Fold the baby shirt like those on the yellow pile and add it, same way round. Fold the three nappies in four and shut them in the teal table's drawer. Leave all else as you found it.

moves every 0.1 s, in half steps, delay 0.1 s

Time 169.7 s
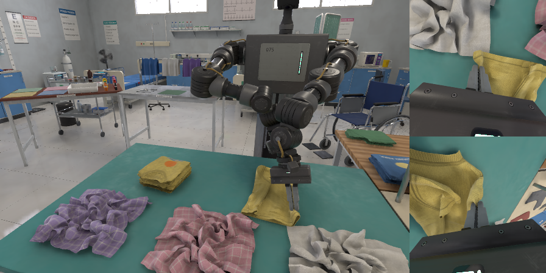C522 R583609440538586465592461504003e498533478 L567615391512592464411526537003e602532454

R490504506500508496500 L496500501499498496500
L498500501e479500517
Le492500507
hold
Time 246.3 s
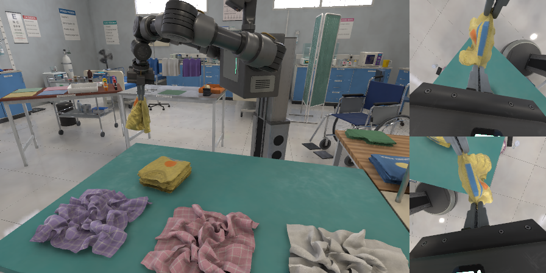C522 R418557531496597474403491478003e440482609 L425557504484596521596510524002e481483446

B532500500
B517500500
R508494501500500502500 B505500504
B499500513
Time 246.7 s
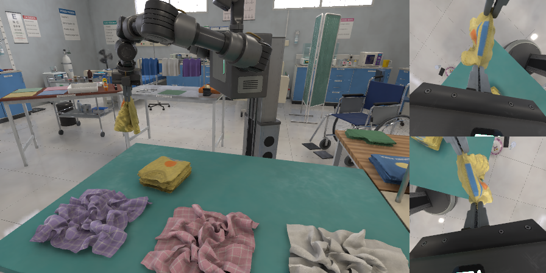C522 R406557528497597474403491478003e427482605 L413557501485597521596510524002e467483443

B499500526
B500500539
R495504493 L495504493 B500500551
L497504493 B500500561
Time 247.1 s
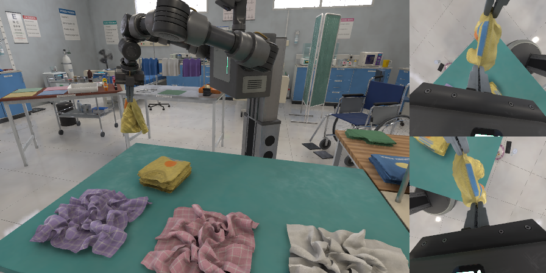C522 R410556518498596474405490470003e424482598 L419556491482596519594511532002e475483438

R503500497500498500500 L503500495500498500500 B500500569
B500500576
B500500579
R501500498 B500500582
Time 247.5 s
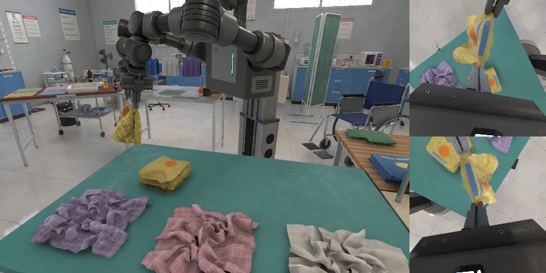C522 R420556489503596474413490451003e417482572 L434556465479597515585511551002e497483425

B500500580
B500500578
B500500573
B500500567
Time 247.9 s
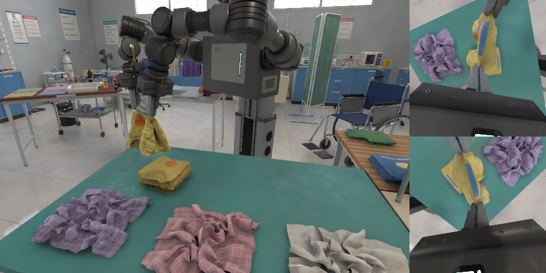C522 R437557461509597476426490433003e416482541 L456557441476596510572511569002e527483416

L500498503 B500500558
B500500545
R496500504 L497500503 B500500534
B500500521
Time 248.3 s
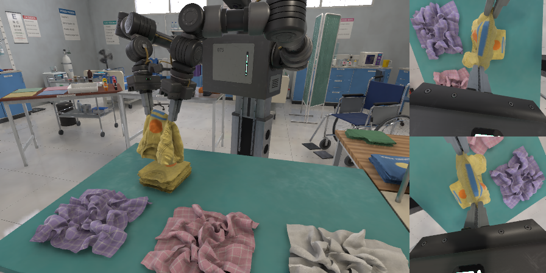C522 R452556444513597477438490422003e419482518 L474556427474596507560511579002e550483414

L496498504 B500500509
R497498503
hold
L499500501
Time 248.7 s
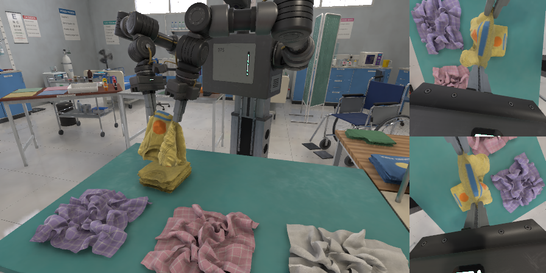C522 R454556442513596477440490421003e420482514 L477556426474596506558511581002e555483414

hold
hold
hold
hold
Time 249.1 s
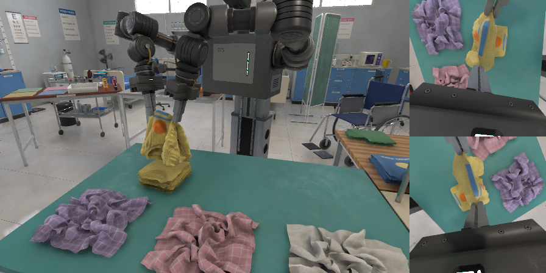C522 R454556442514596477440490421003e420482514 L477556426474597506558511581002e555483415

hold
hold
hold
hold
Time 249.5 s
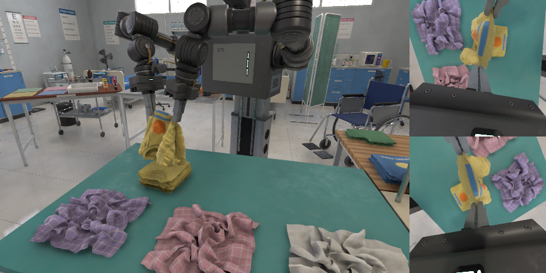C522 R454556442514596477440490421003e420482514 L477556426474597506558511581002e555483415

hold
hold
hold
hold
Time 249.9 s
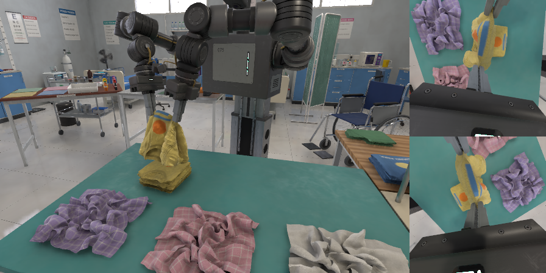C522 R454556442514596477440490421003e420482514 L477556426474597506558511581002e555483415

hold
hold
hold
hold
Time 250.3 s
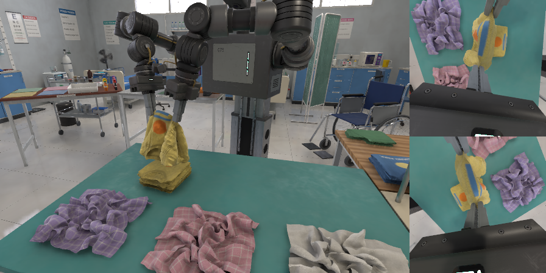C522 R454556442514596477440490421003e420482514 L477556426474597506558511581002e555483415

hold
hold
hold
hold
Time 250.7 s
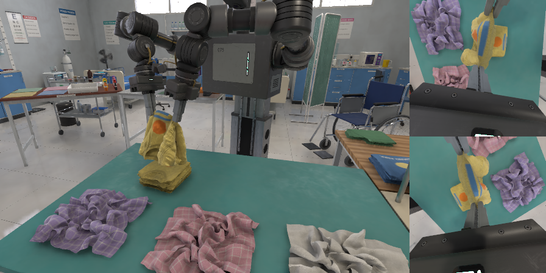C522 R454556442514596477440490421003e420482514 L477556426474597506558511581002e555483415

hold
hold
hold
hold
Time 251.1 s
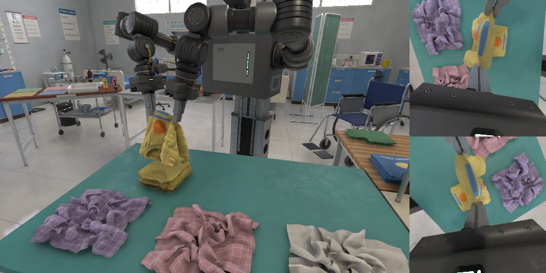C522 R454556442514596477440490421003e420482514 L477556426474597506558511581002e555483415

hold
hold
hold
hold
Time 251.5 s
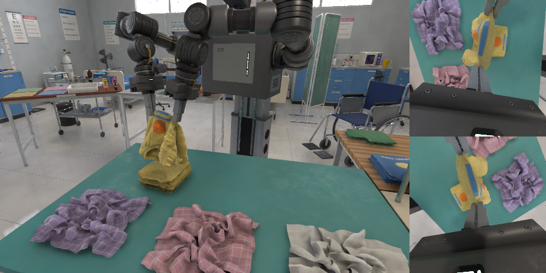C522 R454556442514596477440490421003e420482514 L477556426474597506558511581002e555483415

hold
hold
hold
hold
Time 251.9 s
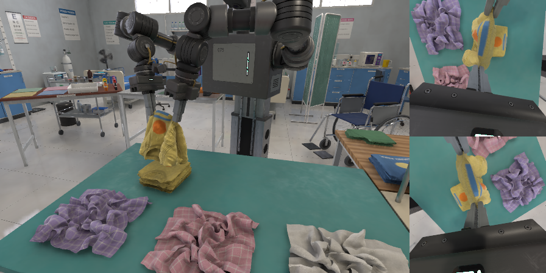C522 R454556442514596477440490421003e420482514 L477556426474597506558511581002e555483415

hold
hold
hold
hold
